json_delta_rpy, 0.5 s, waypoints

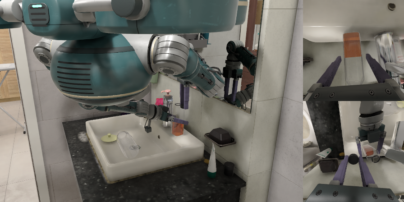R 385 -144 250, 2 -1 -100, 80 60 1, 32. L 462 -104 145, 74 -52 -43, 57 82 0, 80. Camera -636 -404 612, 88 35 -31, 37 -93 -1

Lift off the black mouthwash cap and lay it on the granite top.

{"right": {"position": {"x": -89.0, "y": -17.8, "z": -90.1}, "rotation": {"roll": 0.1, "pitch": 0.9, "yaw": -0.1}, "grip": 0.00}, "left": {"position": {"x": -25.0, "y": 18.4, "z": 1.7}, "rotation": {"roll": 0.0, "pitch": -0.1, "yaw": 0.0}}}
